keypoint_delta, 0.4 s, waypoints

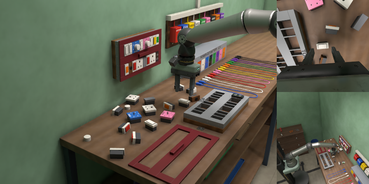R 188 474 1133, 0 100 0, -78 0 62, 54. Base. Camera 546, 0 39 92, 100 1 0

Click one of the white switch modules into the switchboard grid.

R501523501504500497496500501 B500500500
